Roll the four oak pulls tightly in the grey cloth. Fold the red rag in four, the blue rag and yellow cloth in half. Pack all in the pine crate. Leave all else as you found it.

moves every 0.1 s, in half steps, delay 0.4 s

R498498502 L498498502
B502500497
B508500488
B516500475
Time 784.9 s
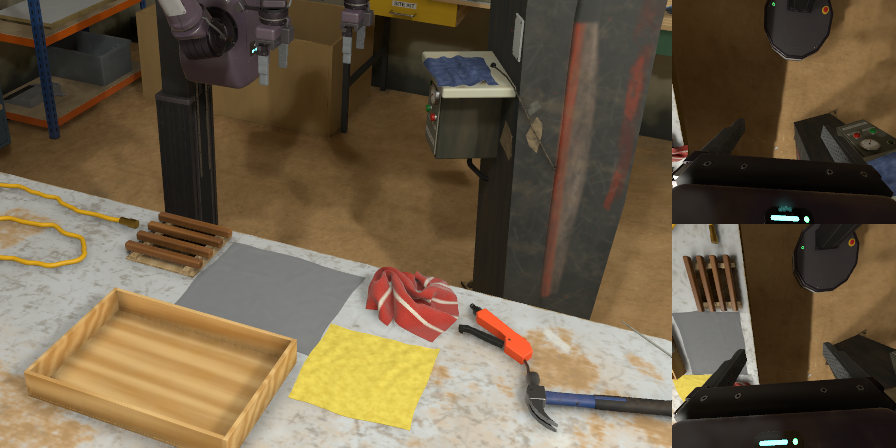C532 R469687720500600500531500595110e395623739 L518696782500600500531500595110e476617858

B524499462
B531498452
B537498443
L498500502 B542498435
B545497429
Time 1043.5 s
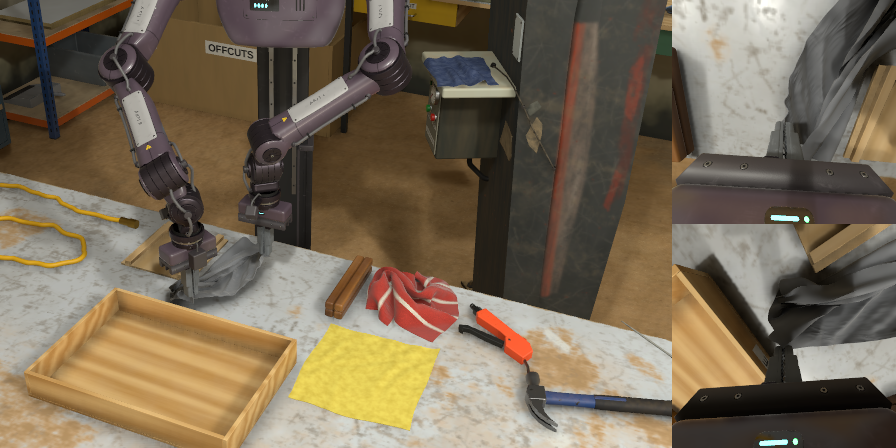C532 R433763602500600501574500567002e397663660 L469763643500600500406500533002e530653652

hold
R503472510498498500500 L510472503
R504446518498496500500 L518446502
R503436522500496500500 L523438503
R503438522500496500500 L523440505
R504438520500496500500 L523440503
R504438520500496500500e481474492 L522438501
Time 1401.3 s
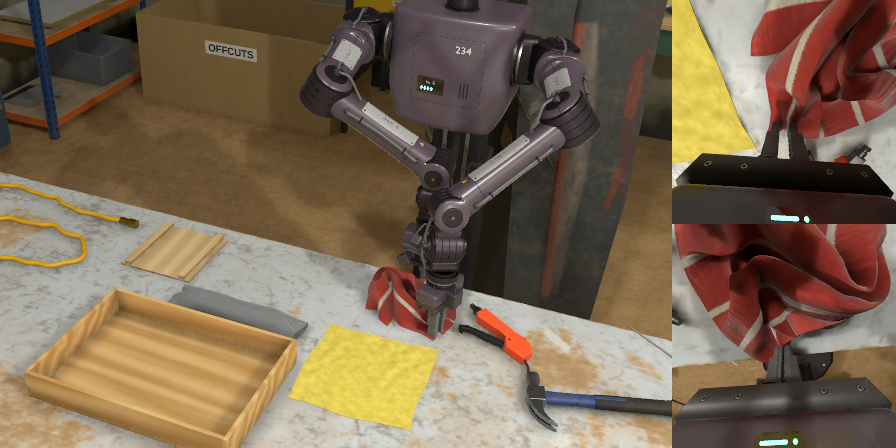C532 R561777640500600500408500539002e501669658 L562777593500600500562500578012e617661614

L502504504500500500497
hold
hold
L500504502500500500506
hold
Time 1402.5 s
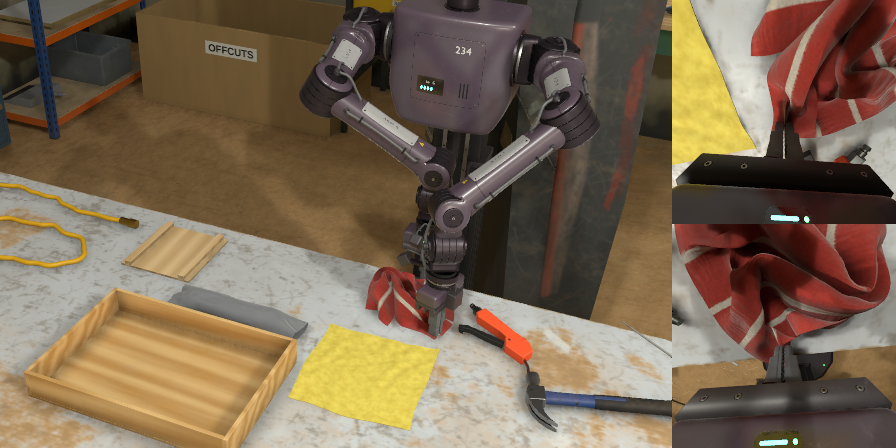C532 R561777640500600500408500539002e501669659 L562777593500600500562500578002e617661614

R495468507500506500500 L500468502500466500500
R495466509500506500500 L500464504500466500500
R495468509500506500500 L500466504500466500500
R495468509500506500500e488480503 L501466506500466500500
R489466509500508500500e486478504 L503466510500468500500
R485464512500510500500e479480506 L506464513500468500500
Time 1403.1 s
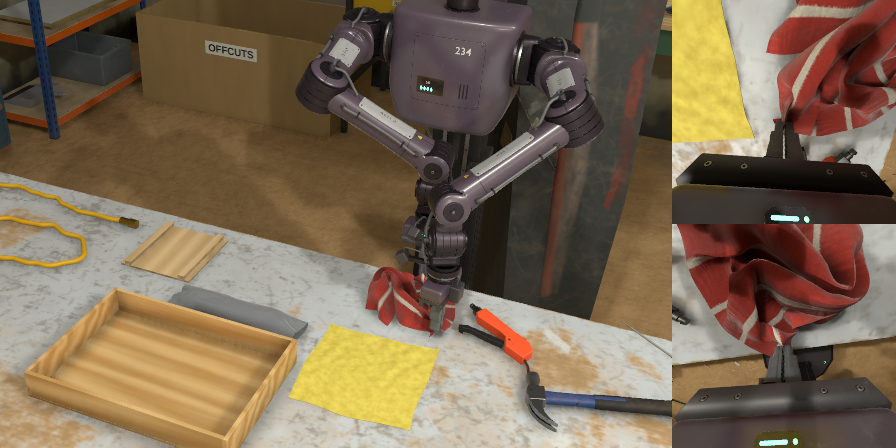C532 R560772641500600500410500543002e498666659 L562772593500600501543499591002e620660613

R483464514500510500500 L508464519500468500500
R483464514500512500500 L508462519500468500500
R486464516500512500500 L510462519500468498500
R485462514500510500500 L508462517500468498500
R483462512500510500500 L508464517500468500500
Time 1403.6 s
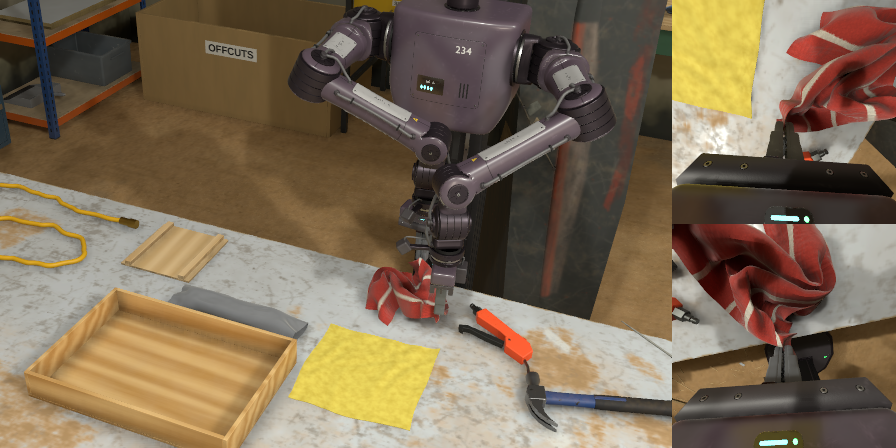C532 R557763643500600500413500550002e495662660 L563763595500600501515499599002e624657613

R483464514500512500500 L508464517500470500500
R485464514500512500500e487464512 L508462519500470500500
R483464514500510500500e491452513 L508462521500468500500
R480464518500502500500e482460518 L512462531500468500500e515482504
R476462523502496500500e474470521 L513462541500472500500e513464509
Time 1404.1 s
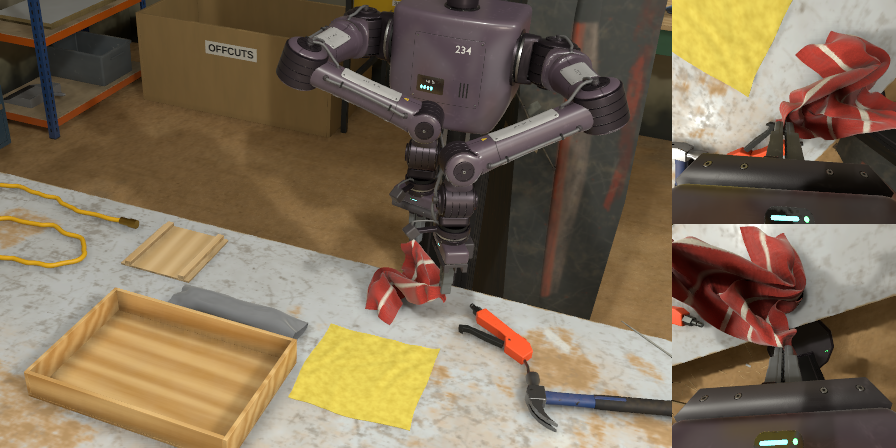C532 R553752646501600499420501560002e487656664 L566752599500600500482500598002e632653614

R471462524500494500500e477462525 L511464547500472500500e511464509
R471464524500494500500e479452529 L512464549500472498500e509464509
R472464523500492500500e477460531 L514462549500472498500e511470509
R472462523500492500500 L516462549500472500500e514468513
R472462523500494500500 L513462547500470500500e512466513
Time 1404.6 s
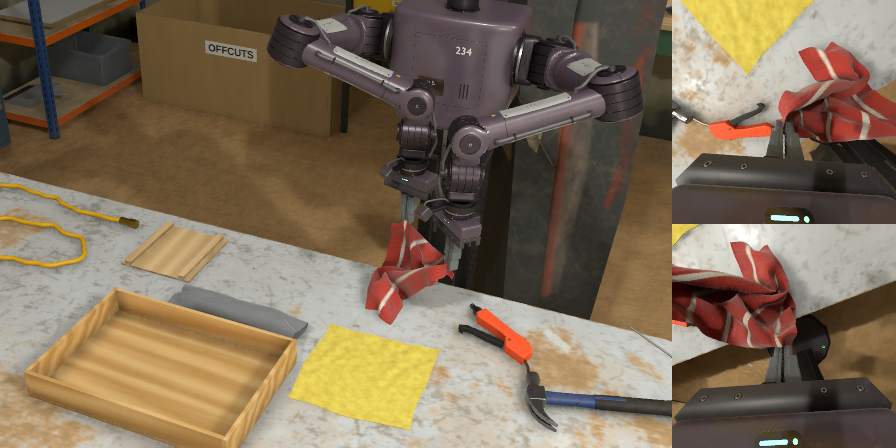C532 R547742651500600499420501561002e482644670 L569742608499600500455500589002e637646616

R472466523502492500500 L512466549502470500500e509474511
R472486519502488502500 L509486557502468500500
R472506515500484502500 L507506564500464500500
R471514513500482500500 L508514566500462500500
R470514516500482500500 L506514566500462500500
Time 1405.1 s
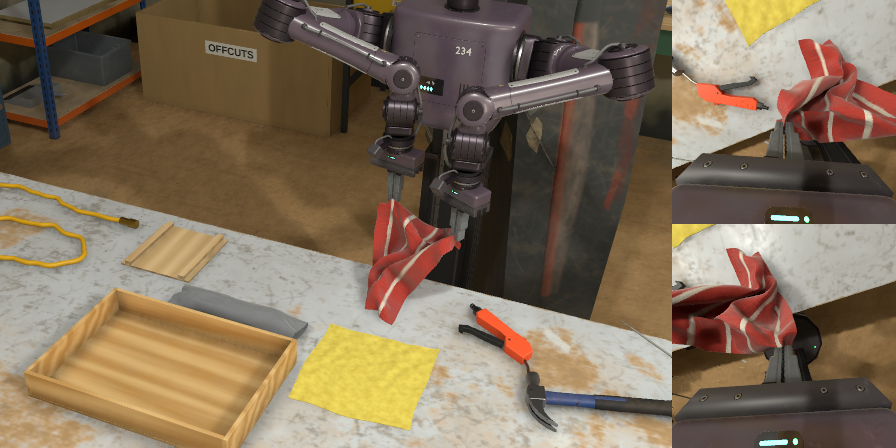C532 R539732657501600500416501555002e474636679 L572732621499600500432500574002e642637619

R470514518500482500500 L504514568500462500500
R472514515500484500500 L505514564500464500500
R483508510500490500500 L505508542500478500500
R496502504
L502500502502498500500
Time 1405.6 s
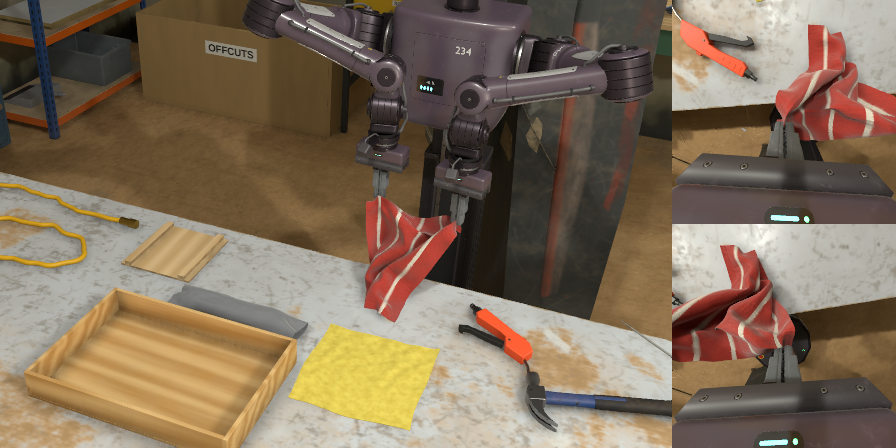C532 R531735660500600500409500540002e468637685 L574735638500600500411500546002e639640618

L502500500
hold
hold
hold
hold
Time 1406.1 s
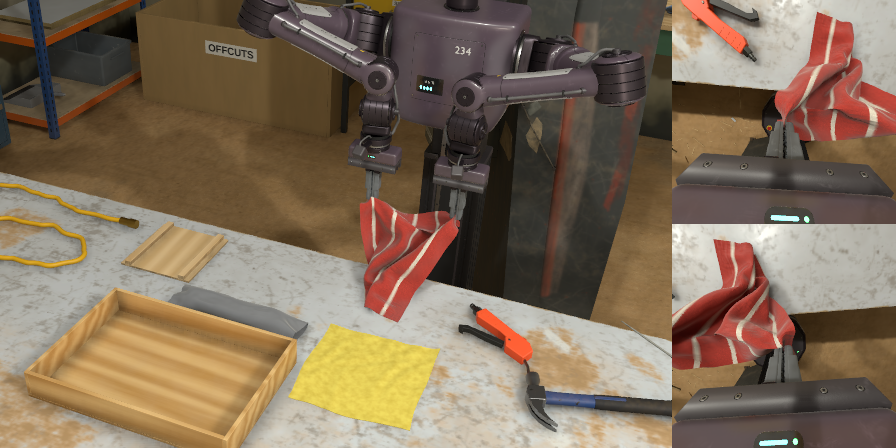C532 R529736661500600500407500536002e466638686 L574737643500600501407500536002e638641617

hold
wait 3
R494496505 L506496501
R491494507 L510494501
R491494509 L512494501
R491494509 L512494501
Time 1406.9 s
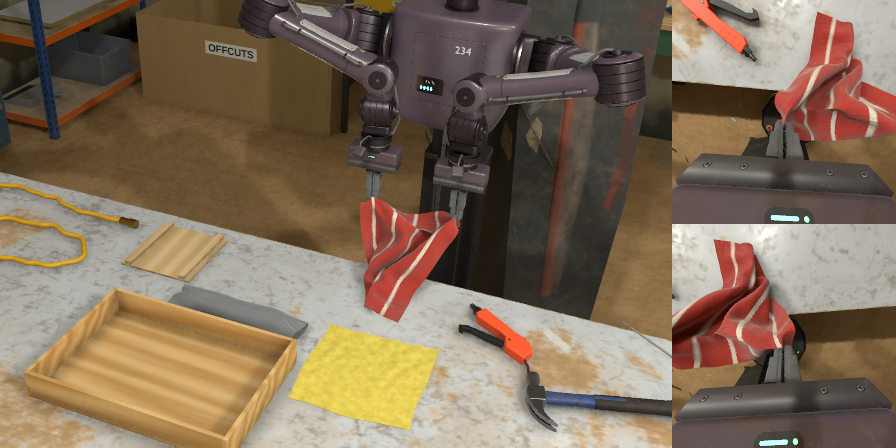C532 R529736661500600500407500536002e466638686 L574737643500600501407500537002e638641617

L508496501
hold
L502498500
hold
hold
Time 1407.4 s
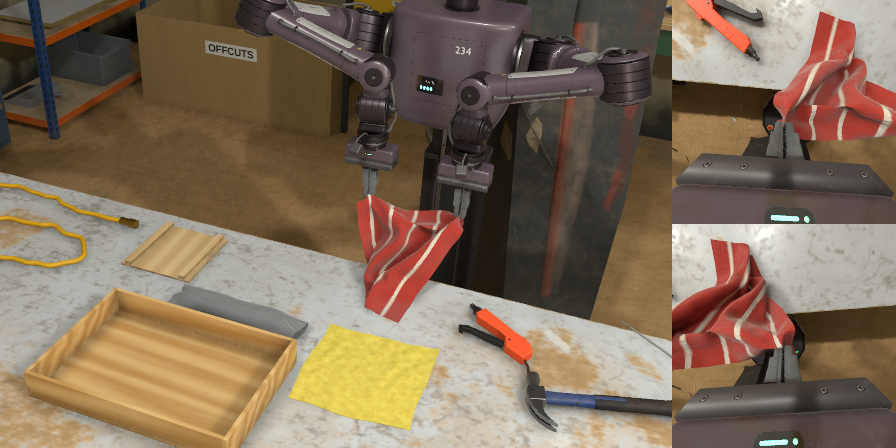C532 R527735663500600500407500536002e464638689 L577735643500600501407499537002e641641618

hold
hold
hold
hold
R502496504 L500496502e498494500
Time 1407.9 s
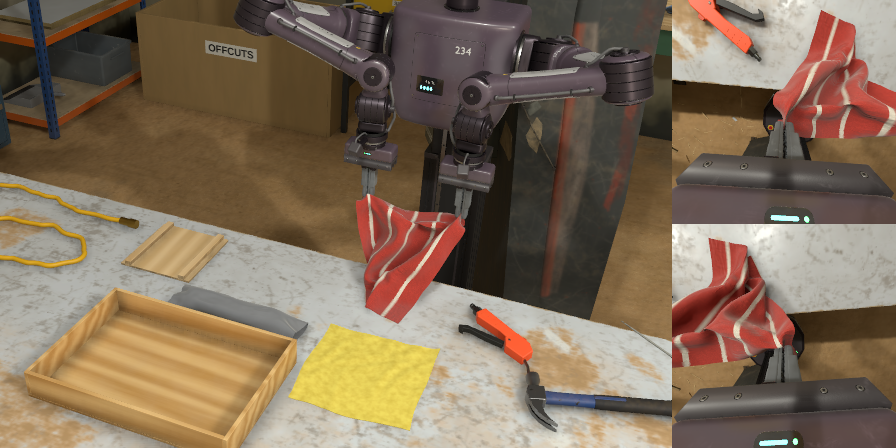C532 R527735663500600500407500536002e464637689 L577735643500600501407500537002e641641618

R502488504e502484500 L500488502e496484500
R500476502e502474500 L500476504e496474500
R500466502e500466500 L500466504e498466500
R500456502e500460502 L500456502e500460500
R500446502e498454504 L500446502e502456502
R500450502e498456502 L502450502e502458500
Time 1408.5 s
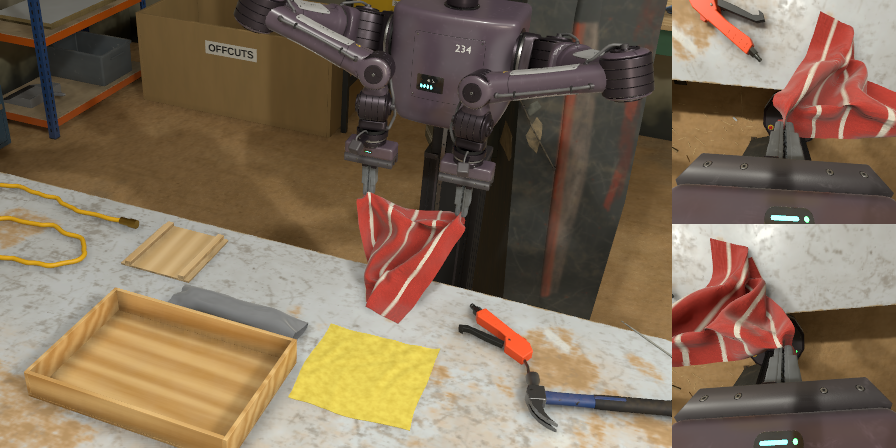C532 R527732663500600500407500536002e464634689 L577732643500600500407500537002e641637618

R502456502e500458500 L502456502e500458500
R502462502e500462498 L500462502e498462500
R500460502e500464500 L500462502e498462498
R500458502e500462500 L500458502e498460500
R500460502e500462498 L500460502e500462500
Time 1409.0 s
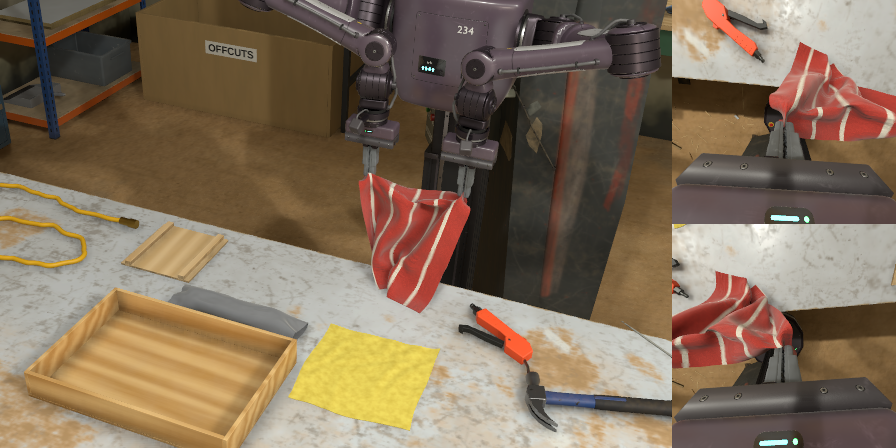C532 R527720663500600500407500536002e464622690 L577720643500600500407500537002e642626618

R502462504e500462498 L502460502e498462498
R502458504e500458500 L502456502e500460500
R500460502e500460500 L500460502e498462498
R500460502e500462500 L500460504e498462498
R500458502e500462500 L500460502e498460500
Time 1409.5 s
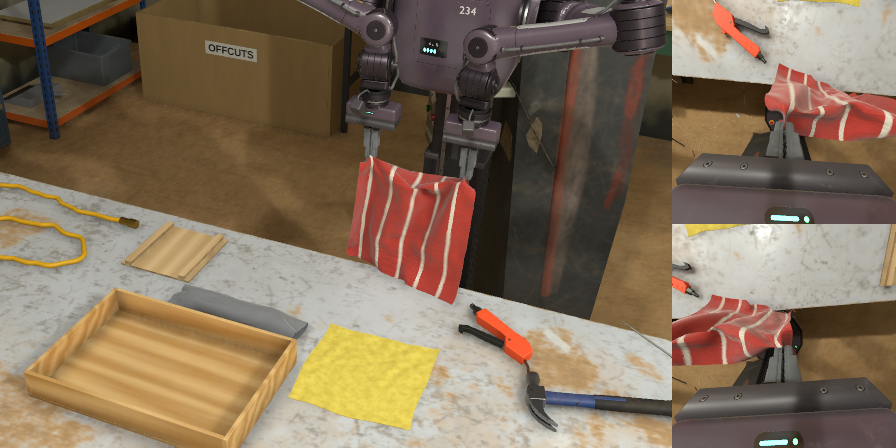C532 R527709663500600500407500536002e464611690 L577709643500600500407500537002e642615618

R500458502e500462500 L502460502e500462500
R502460502e500462498 L502460502e500462498
R502464502e500462496 L500462502e496462498
R502472502e501466494 L500472502e494466497
R500482502e500480496 L500484504e496480498
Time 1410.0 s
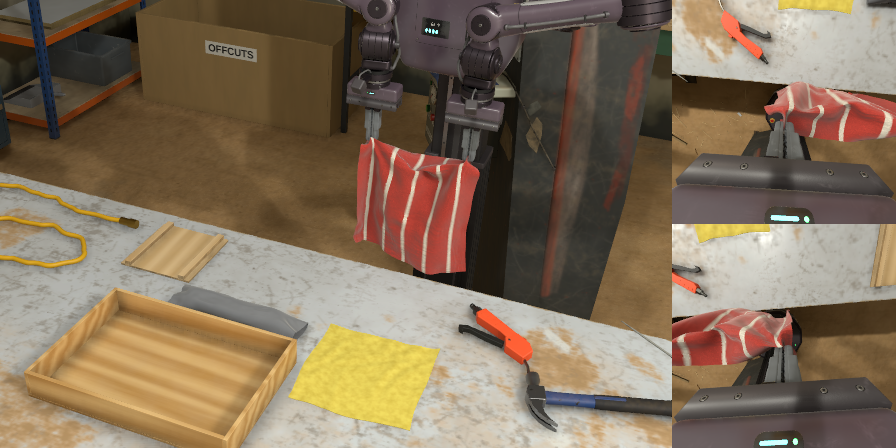C532 R527699663500600500407500536002e464602690 L577699643500600500407500537002e641606618

Le502496498
hold
hold
hold
hold
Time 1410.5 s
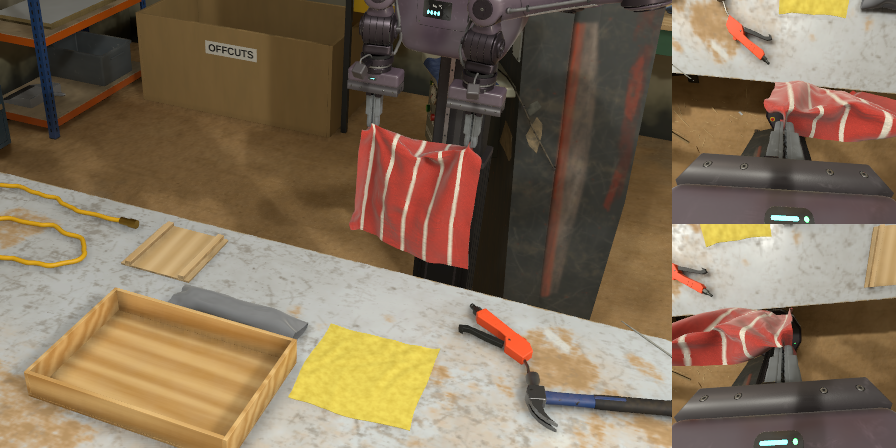C532 R527692663500600500407500536002e464593689 L577692643500600501407500537002e641597618

hold
hold
hold
hold
hold
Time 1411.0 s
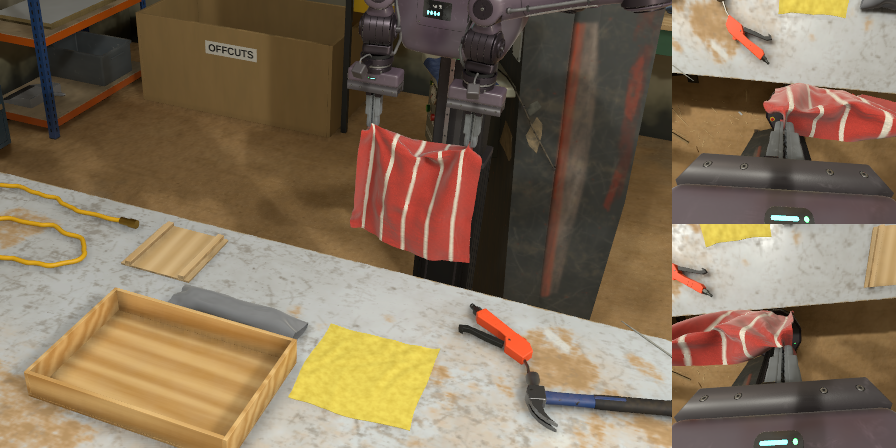C532 R527691663500600500407500536002e464593689 L577692643500600501407499537002e641597618

hold
hold
hold
hold
hold
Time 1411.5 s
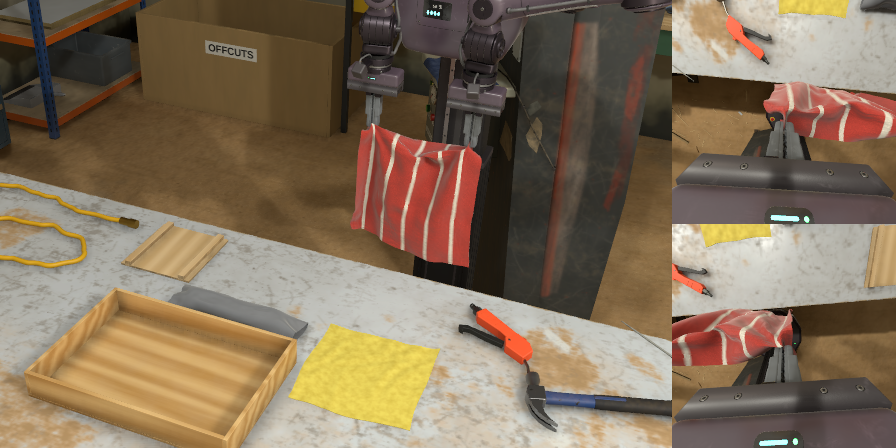C532 R527691663500600500407500536002e464593689 L577692643500600501407499537002e641597618

hold
hold
hold
hold
hold
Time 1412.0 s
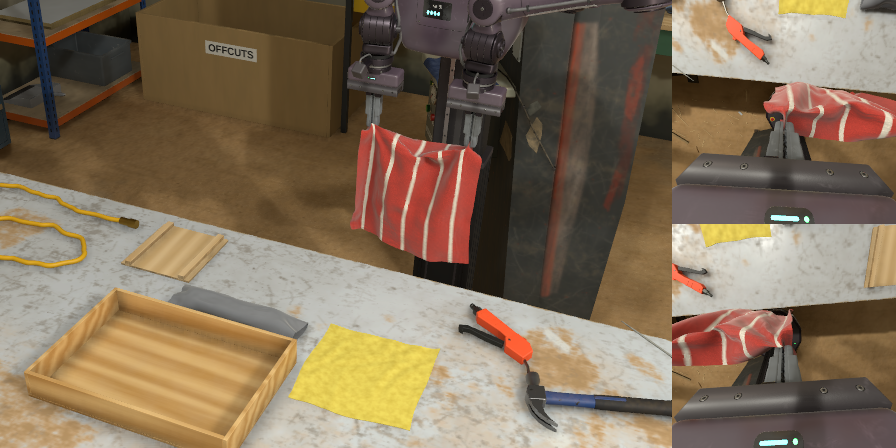C532 R527691663500600500407500536002e464593689 L577692643500600501407499537002e641597618

hold
hold
hold
hold
hold
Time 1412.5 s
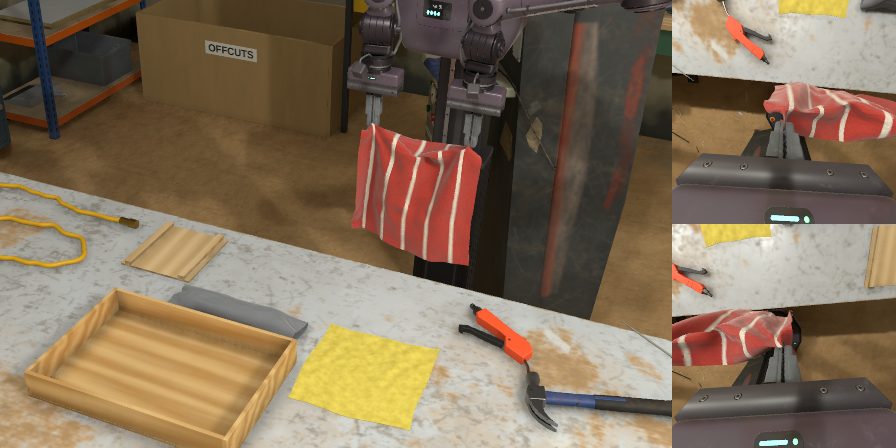C532 R527691663500600500407500536002e464593689 L577692643500600501407499537002e641597618

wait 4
R506506517 L508504515
R512514531 L513510529
R512516535 L514514535
R512514533 L514514533
R508508521 L508508521
hold
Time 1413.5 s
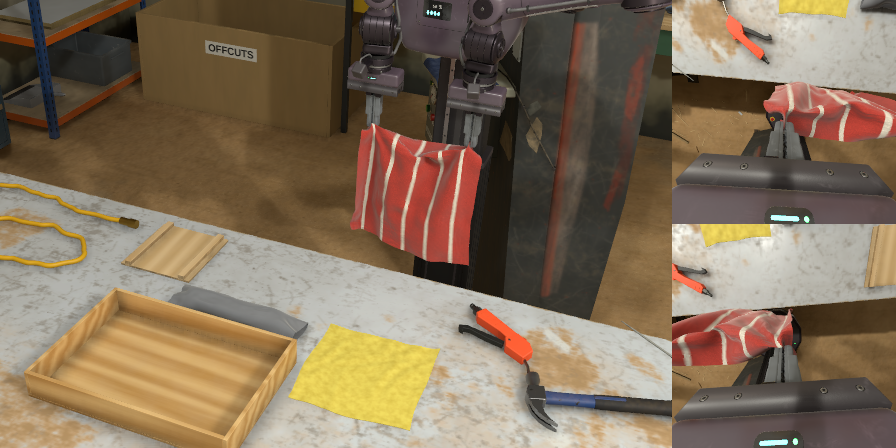C532 R527693665500600500407500536002e464594689 L578692645500600500407500536002e641597618

hold
hold
hold
R500502504 L500502502
R500510504e500508502 L500510502e498508500
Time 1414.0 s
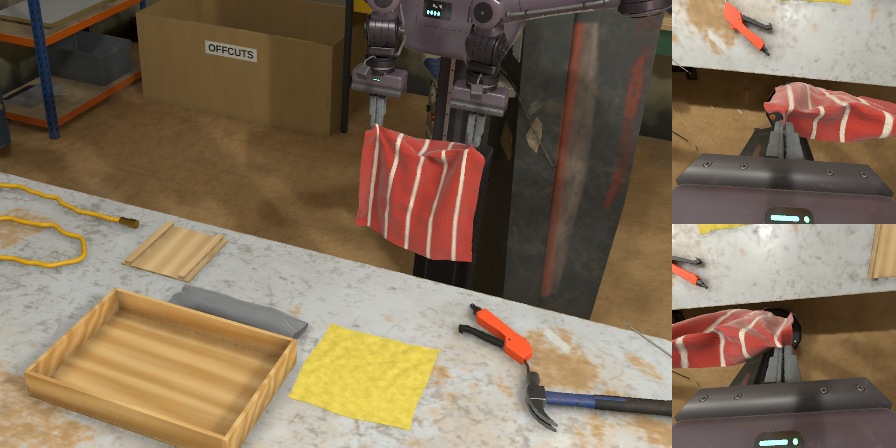C532 R529695670500600500407500536002e465595687 L580695650500600500407500537002e640599617

R502520502e500520502 L502522504e500520502
R502532502e500534502 L502532502e500534502
R500542502e498544500 L500542502e500544500
R500550502e500550498 L500550502e498550496
R500548502e500548496 L502550502e498548498
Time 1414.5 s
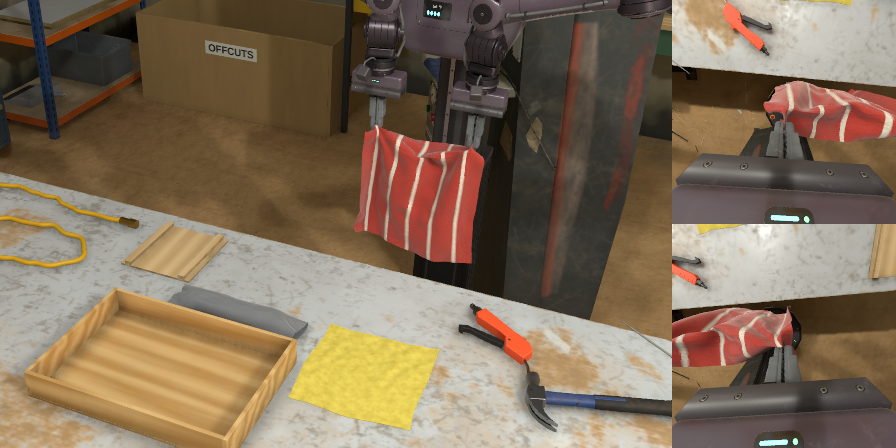C532 R529696670500600500407500536002e465596687 L580696650500600500407500537002e639599617

R500542502e500542498 L502542502e500542498
R500536502e500538500 L500536502e500538500
R502538504e500538500 L500536502e500540500
R502536502e500538502 L500536504e500540500
R500538502e498540502 L500536502e500540500
